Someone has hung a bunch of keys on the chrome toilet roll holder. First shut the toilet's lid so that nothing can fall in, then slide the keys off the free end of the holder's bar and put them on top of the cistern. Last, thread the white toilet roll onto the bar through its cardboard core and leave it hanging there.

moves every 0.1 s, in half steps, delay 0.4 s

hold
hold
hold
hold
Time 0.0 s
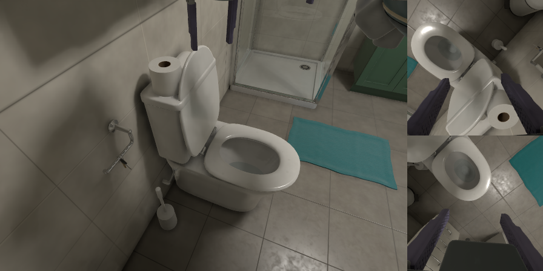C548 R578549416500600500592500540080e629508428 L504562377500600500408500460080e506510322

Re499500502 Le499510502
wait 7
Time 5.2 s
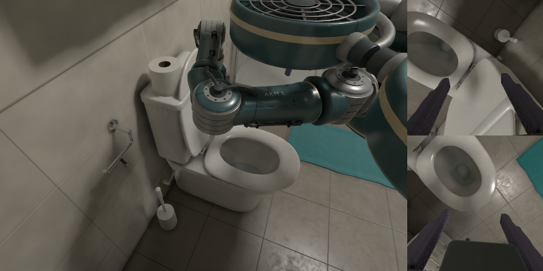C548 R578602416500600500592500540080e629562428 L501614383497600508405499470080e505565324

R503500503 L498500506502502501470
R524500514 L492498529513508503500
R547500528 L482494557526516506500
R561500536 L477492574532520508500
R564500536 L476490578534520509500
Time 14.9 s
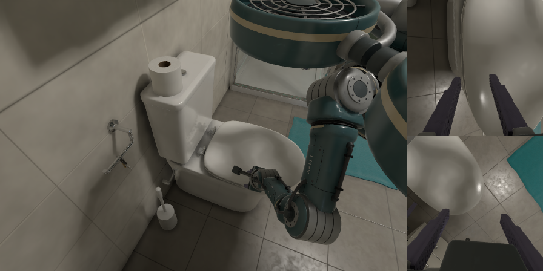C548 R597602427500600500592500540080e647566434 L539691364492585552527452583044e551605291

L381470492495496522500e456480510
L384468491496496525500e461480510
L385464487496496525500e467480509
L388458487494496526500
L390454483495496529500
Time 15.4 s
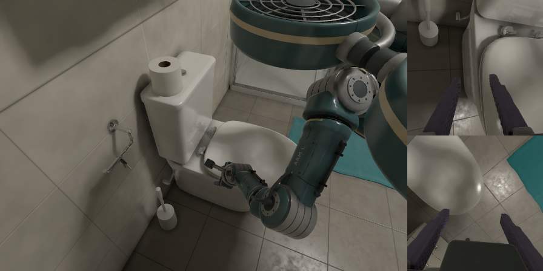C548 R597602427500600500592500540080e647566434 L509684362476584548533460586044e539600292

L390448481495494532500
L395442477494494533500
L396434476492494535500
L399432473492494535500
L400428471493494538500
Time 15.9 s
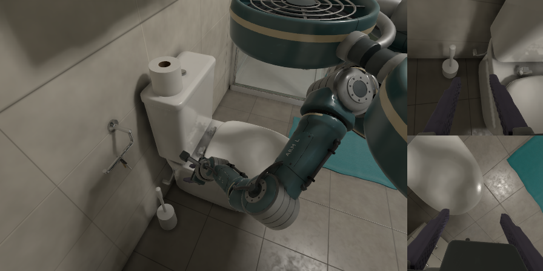C548 R597602427500600500592500540080e647566434 L481674359456579544538472588044e530594294

L401426469493494541500
L403424471493494541500e505516507
L410428471493494538500e501518511
L443452482494496523500e501512508
Le502508504
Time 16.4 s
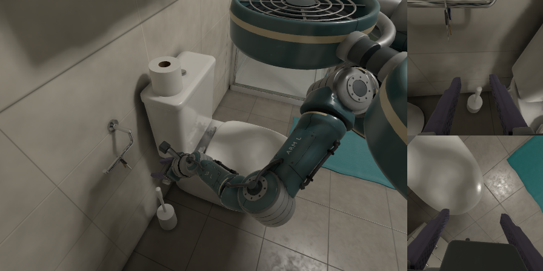C548 R597602427500600500592500540080e647566434 L456657353433564537539488591044e528592294

hold
L500500500
L500500500
L487508507502500501482
L465522518
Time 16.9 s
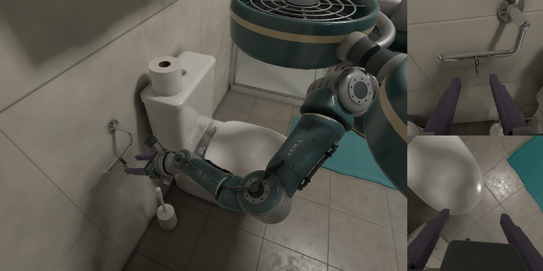C548 R597602427500600500592500540080e647566434 L441645349420551532538500593044e528594296

L447530527502500501478
L443530529
L450528524
L461524517
L473516511
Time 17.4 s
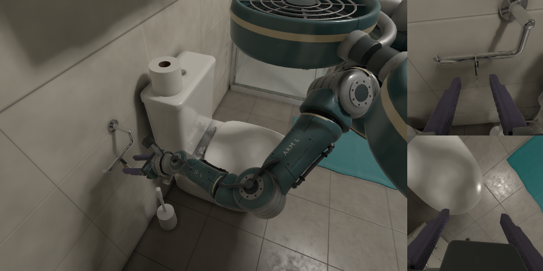C548 R597602427500600500592500540080e647566434 L437648351420550533538500593044e527596299

hold
hold
hold
L500500500500498500478
L500500500
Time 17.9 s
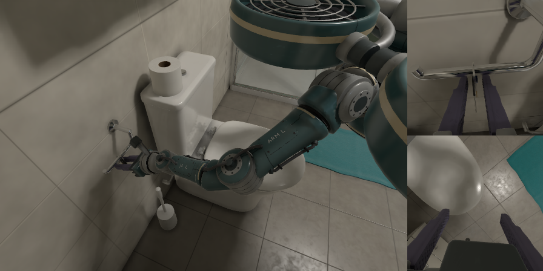C548 R597602427500600500592500540080e647566434 L427654356420549533538500593022e519599312

L502500501500500500500
hold
L500500500
hold
hold
hold
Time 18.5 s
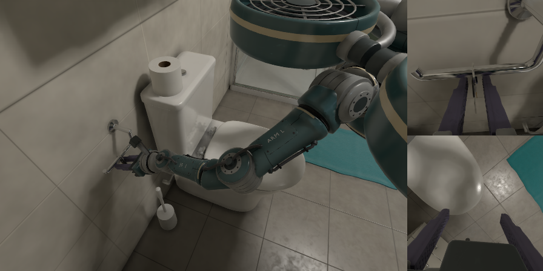C548 R597602427500600500592500540080e647566434 L427654356419550532537500593022e519599313

hold
hold
hold
hold
L497498495
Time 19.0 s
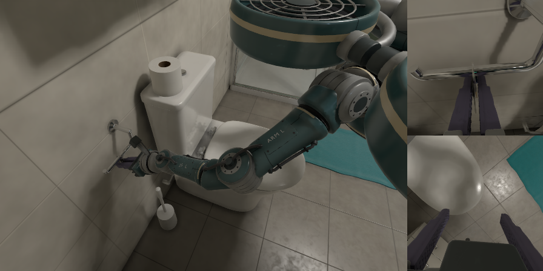C548 R597602427500600500592500540080e647566434 L427654356420550533538500593006e519599313

L493494484
L488494470497500500500
L484496459496502502500
L482498455495502503500
L482500455493502502500
L483500458486504504500
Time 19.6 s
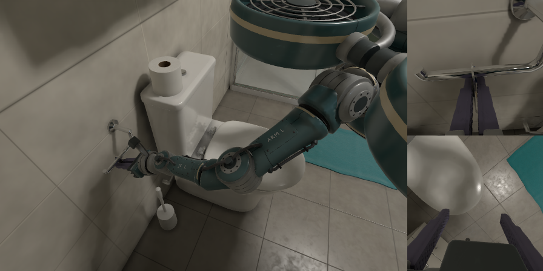C548 R597602427500600500592500540080e647566434 L426653354420550533538500593005e519598313

L483500463475508508500
L487500469467512512500
L490498477463514514500
L491496480462514516500
L491496480462514516500
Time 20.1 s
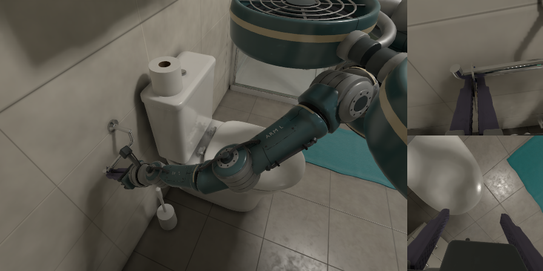C548 R597602427500600500592500540080e647566434 L422653343419550531540508591005e517595312

L489494481463514517500
L489492481463514514500
L489492481463512514500
L489490481463512514500
L491488482465512515500
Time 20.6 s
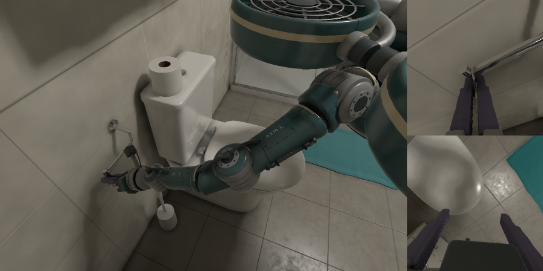C548 R597602427500600500592500540080e647566434 L420653339416548526548541578005e517596313

L490488484462512516500
L491486485462512516500
L492484488463512514500
L492482491463514514500
L491480492466514514500
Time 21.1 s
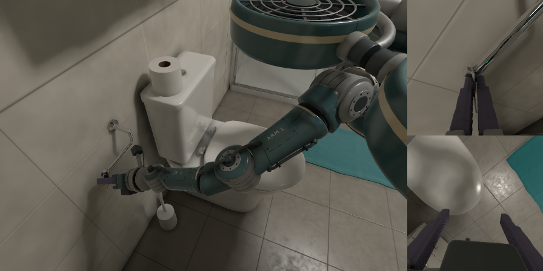C548 R597602427500600500592500540080e647566434 L418650336413545522549568554005e517597313

L492476494476510511500
L497470495492502504500
L499460494510496498500
L501452496523490490500
L503458500526490490500
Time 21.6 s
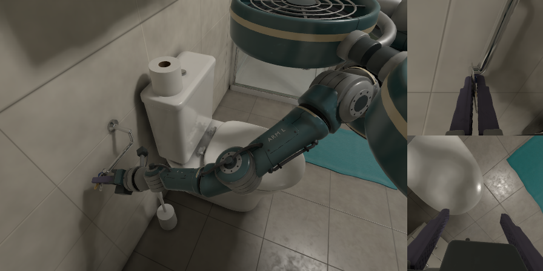C548 R597602427500600500592500540080e647566434 L416646334411540519544586525005e518596311

L502478504
hold
hold
hold
L526524490515494497500e529536480
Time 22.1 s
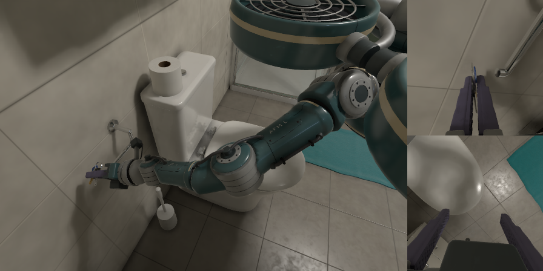C548 R597602427500600500592500540080e647566434 L416637333411542519546581536005e516586305

L554546487531488497500e556566465
L580554503538486497500e574576462
L590540531538486497500e572564471
L593522560536486493500e566552479
L593510572533488494500e558544488
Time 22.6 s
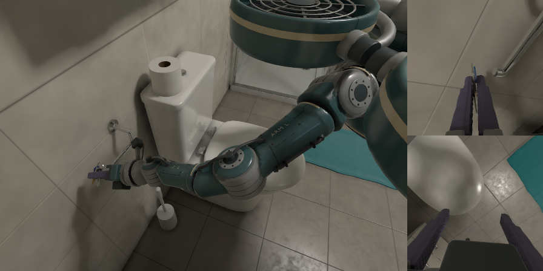C548 R597602427500600500592500540080e647566434 L419639332411542520546578543005e517587304

L593500580532488492500e551540497
L592494584530490491500e543538507
L588488589528490487500e534538515
L587484590530490485500
L585480592528490484500
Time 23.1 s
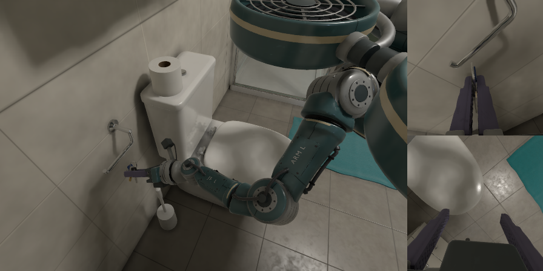C548 R597602427500600500592500540080e647566434 L442647343410539521542558569005e534602297

L584474590527490483500
L579468590525492482500
L575464591525492482500e511540566
L573460595526492480500
L569456596525494479500
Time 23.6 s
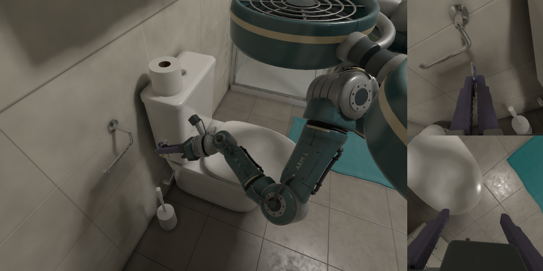C548 R597602427500600500592500540080e647566434 L463643364413544523539535585005e543612301

L564450595523494478500
L557446595524496476500
L552440595524496476500e497508621
L543438596524498476500e499494625
L533434599526498474500
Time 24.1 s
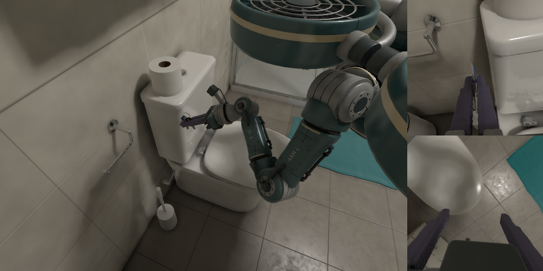C548 R597602427500600500592500540080e647566434 L482633386419553527536509593005e545621318

L521434604527498473500
L505440609527498473500
L488450614524500473500
L473464614524500473500
L464476615525500472500e488434575
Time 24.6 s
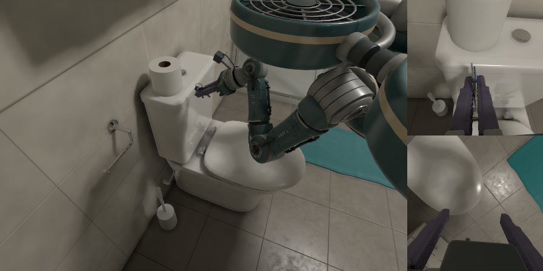C548 R597602427500600500592500540080e647566434 L493618410431562536532482593005e544621348

L457490614524498470500
L454502612524498470500
L454508599520498475500
L457512586519498479500
L465518569515498484500
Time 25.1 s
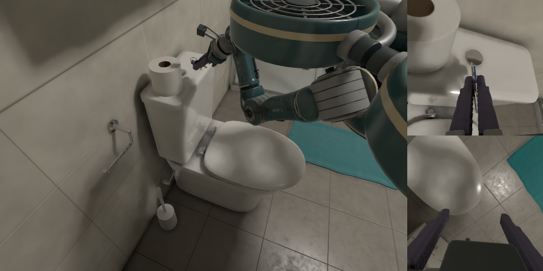C548 R597602427500600500592500540080e647566434 L488608438446569548523457587005e540607372

L472524547512498489500
L482530529506500492500
L489534514503500497519
L492528507
L494516501
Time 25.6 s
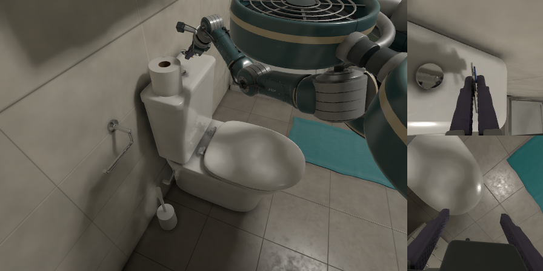C548 R597602427500600500592500540080e647566434 L479611460459571558512442580005e535588383

hold
hold
hold
hold
hold
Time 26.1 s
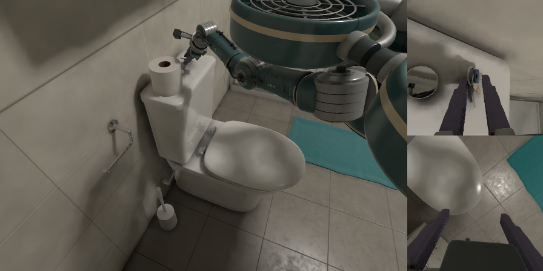C548 R597602427500600500592500540080e647566434 L477617463461571559511440579024e533583383

hold
hold
L506488492
L512476482
L517466475
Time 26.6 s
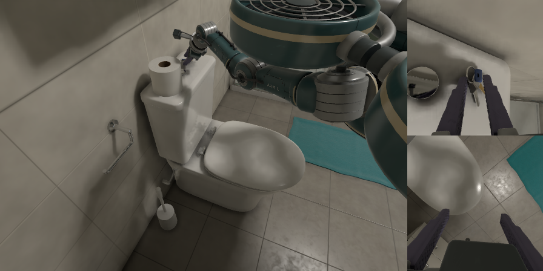C548 R597602427500600500592500540080e647566434 L477617463461571559511440579024e533583383

L518460474499502502500
L518446471495504506500
L518436468493506512534e507506503
L510436465489508517500
L503442464487512520500
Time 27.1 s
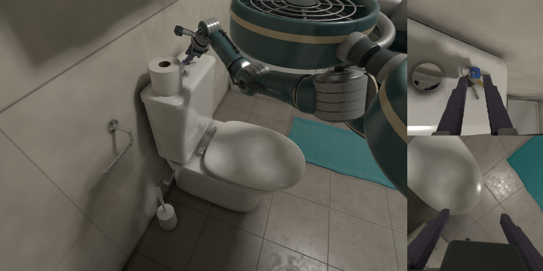C548 R597602427500600500592500540080e647566434 L479612459461571559511440579024e534587382

L492448462483514525500
L485456465480516528500
L479466462479516529500
L479472460479516529500
L475480454482516529500
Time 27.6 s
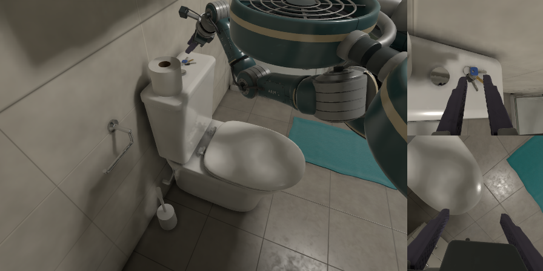C548 R597602427500600500592500540080e647566434 L482597451456570556524449582027e535589382

L473488450482516529500
L470496445479516529500
L469502439479516529500
L468506438482516529500e462528436
L471508441483514527500e456522426
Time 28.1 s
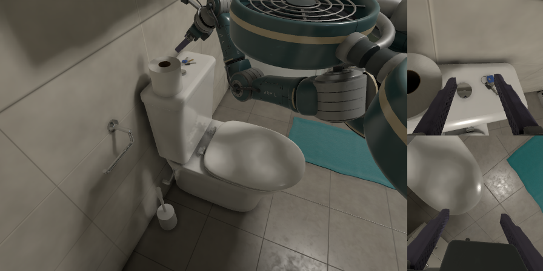C548 R597602427500600500592500540080e647566434 L477590441446566552546471584058e529589378

L480506461488510518500e469510447
Le488502477
hold
hold
hold
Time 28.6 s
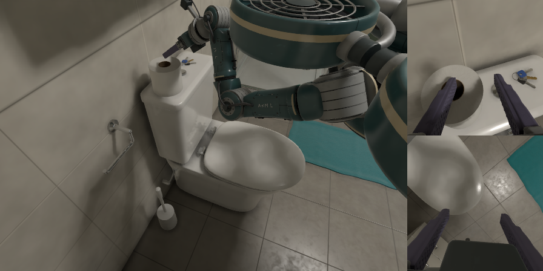C548 R597602427500600500592500540080e647566434 L469590427437560549560498580058e521596365

L495522503e497506487
L491544505e493510477
L489550507498500499500
L492538507
L493522505
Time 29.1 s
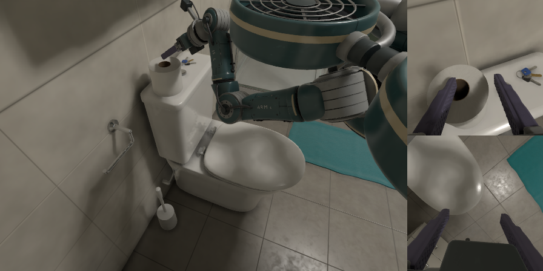C548 R597602427500600500592500540080e647566434 L469591426437560549561500579058e520596362

hold
hold
L500498500500500500492
hold
hold
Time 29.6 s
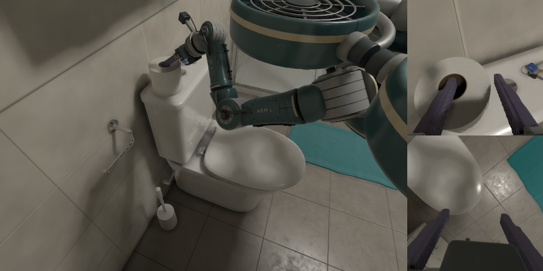C548 R597602427500600500592500540080e647566434 L467600427437561549561500579058e519599358

hold
L500500500500500500492
hold
L500500500500500500492
hold
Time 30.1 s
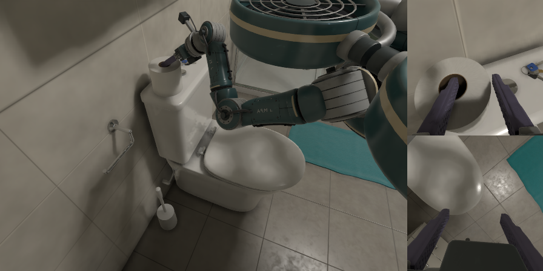C548 R597602427500600500592500540080e647566434 L467600427437561549561500579050e519599358

L500502500500500500492
hold
L500502500500500500492
hold
hold
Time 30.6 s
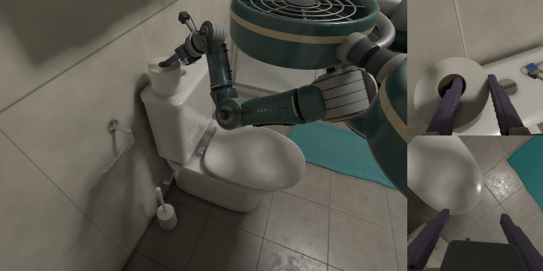C548 R597602427500600500592500540080e647566434 L467599427437560549561500579039e519599358

hold
hold
L500502500500500500492
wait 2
L498500499501500498500
L503492497
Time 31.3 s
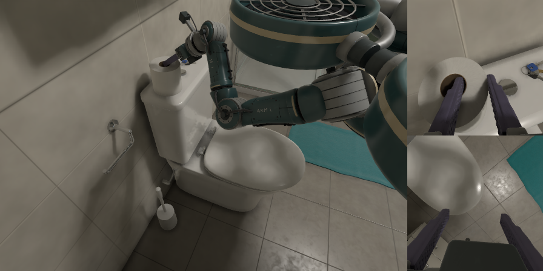C548 R597602427500600500592500540080e647566434 L467599428437560549561501579036e519599358

L507478495
L515456494
L518446494e483470505
L514460496e483474499
L505482497500500500492
hold
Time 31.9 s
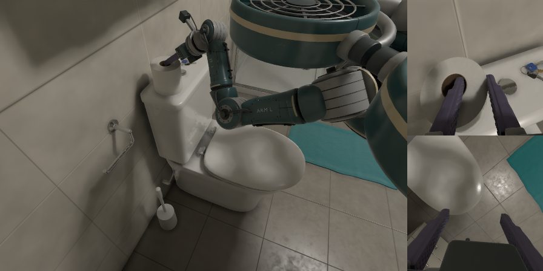C548 R597602427500600500592500540080e647566434 L468598427437561549561500579034e519598358

hold
hold
hold
hold
L481500459508490493500
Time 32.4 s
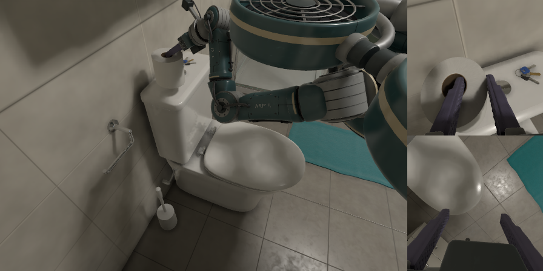C548 R597602427500600500592500540080e647566434 L470590426437561549561500579034e516594359

L462502416517478485500
L449504385521472481500
L452508381520472478500
L455510384520472478500e493512425
L456512385522470479500
L458512384521470481500
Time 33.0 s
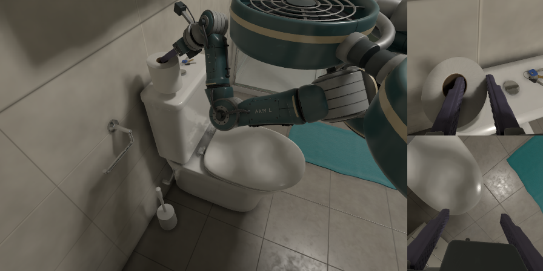C548 R597602427500600500592500540080e647566434 L465591416437561548553490584033e515595354

L459514382521470481500
L458516384521470481500
L456518385521470481500e509510456
L453518386522468482500
L451516386522468482500
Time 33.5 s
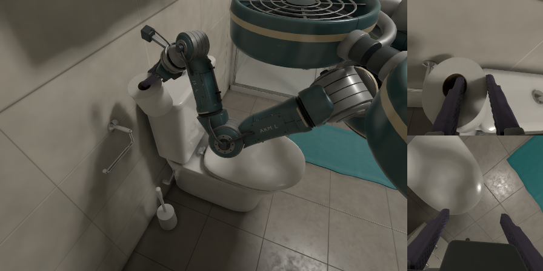C548 R597602427500600500592500540080e647566434 L455593387437564545529466589033e514599337

L447518391521468481500
L443520395521468481500
L439522400521466481500
L440526403522466482500
L442530407521466484500
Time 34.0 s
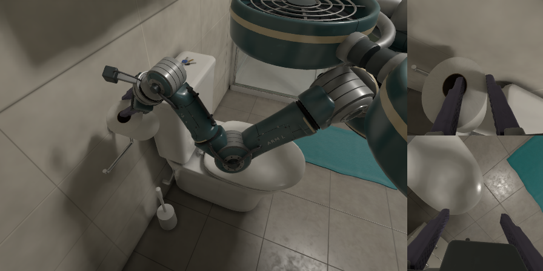C548 R597602427500600500592500540080e647566434 L443597359437565541500446584033e516601328

L445534412521466484500
L450542419521466484500
L456552426523466485500
L465562436523466488500
L473570445523464488500
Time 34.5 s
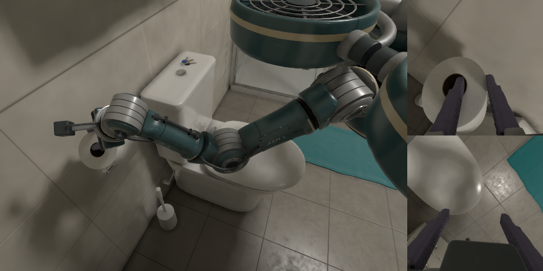C548 R597602427500600500592500540080e647566434 L429603335437568537469434569033e513594323

L478578457521466486500
L485578467521468486500
L491552482515478491500
L498526493
hold
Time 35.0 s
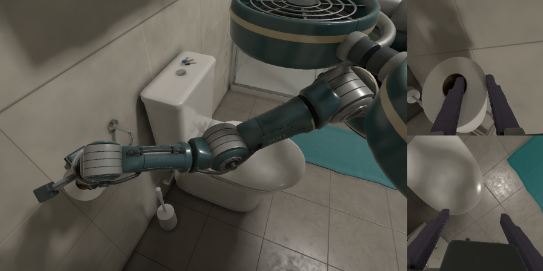C548 R597602427500600500592500540080e647566434 L420617319435569532445428542033e510587319

hold
hold
L499508520500506500500
L497516539502510501500
L498520550503512505500
L498520550507514508500
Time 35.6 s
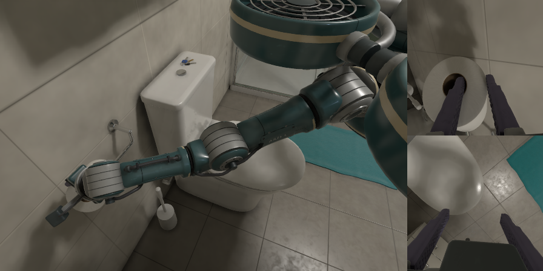C548 R597602427500600500592500540080e647566434 L418626315434569530437428529033e510584317

L501518550508516512500
L504514549512518514500
L506512546513518516500
L509512540512516514523
L506506525507510511500
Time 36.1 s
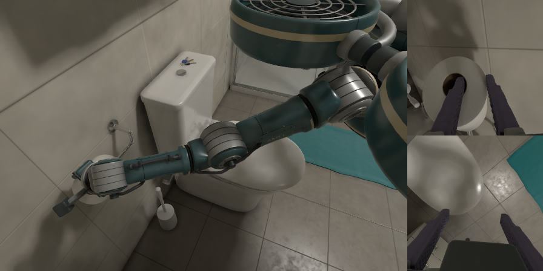C548 R597602427500600500592500540080e647566434 L418629324435567536442426532033e510587320

L501500511
hold
hold
hold
hold
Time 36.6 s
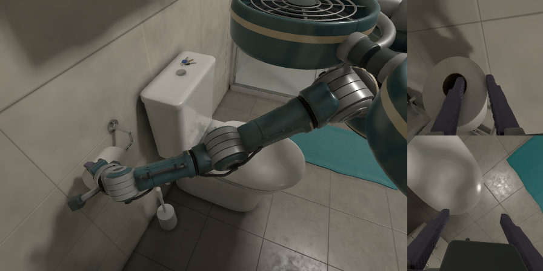C548 R597602427500600500592500540080e647566434 L420632334434556550455417533033e511592322

hold
L500502497501500498504
L503502484
L505506471500496500500
L508526471501488498500
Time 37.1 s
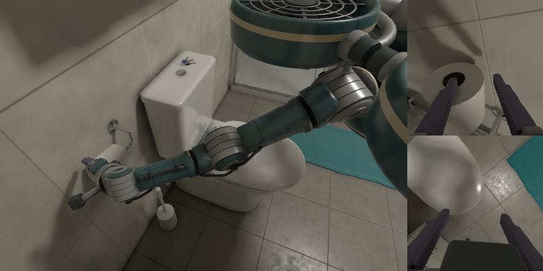C548 R597602427500600500592500540080e647566434 L419632334433555550456417533056e512592322

L509548479503480497500
L508558491503476497500
L506554499503476497500
L509536515501484498500e521544540
L513516528501492498500
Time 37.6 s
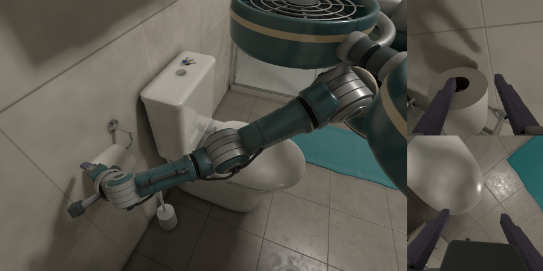C548 R597602427500600500592500540080e647566434 L420634330432555548454417531060e512593320

L516504538
L517500542
L518500545
L516500541
L510500526
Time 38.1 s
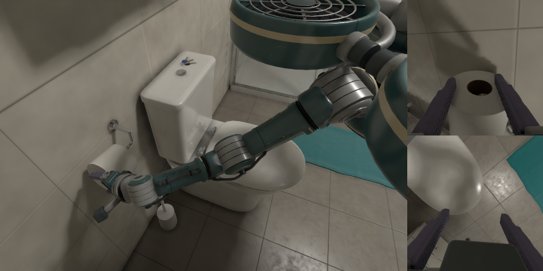C548 R597602427500600500592500540080e647566434 L423644331427556539448417521060e518604328

hold
hold
L500500500
hold
L505496491
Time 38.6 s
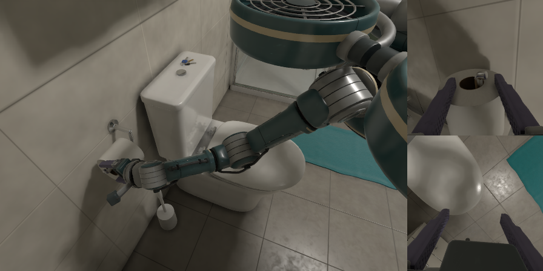C548 R597602427500600500592500540080e647566434 L426644341427556538448417521060e523610336

L514488476
L531478468500500500520
L547472474
L561468485e539530516
L573466492e545530521
L562472496
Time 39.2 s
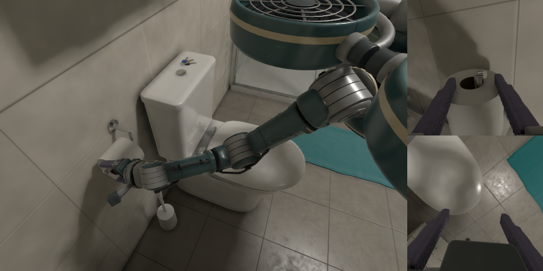C548 R597602427500600500592500540080e647566434 L427643339427556539448417521060e524611335

L534486499
hold
hold
hold
hold
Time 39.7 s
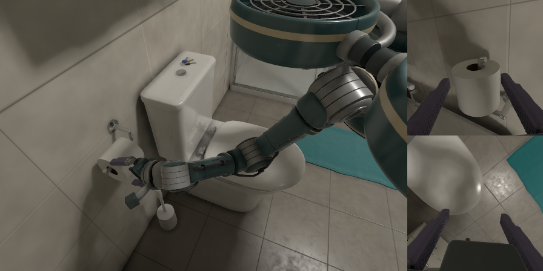C548 R597602427500600500592500540080e647566434 L442636335426556538448417521080e533617338

hold
hold
hold
hold
hold
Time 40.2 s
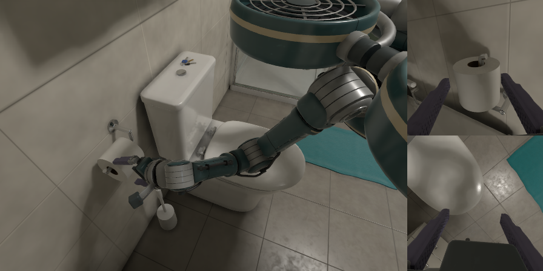C548 R597602427500600500592500540080e647566434 L443635335427556539448417521080e533618338

hold
hold
hold
hold
hold
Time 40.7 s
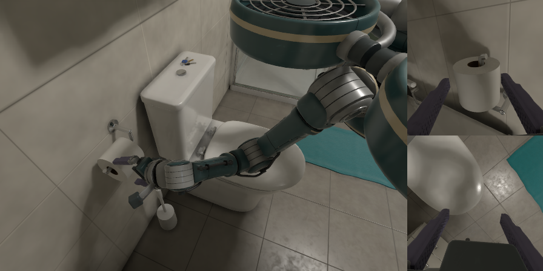C548 R597602427500600500592500540080e647566434 L443635335427556539448417521080e533618338

done
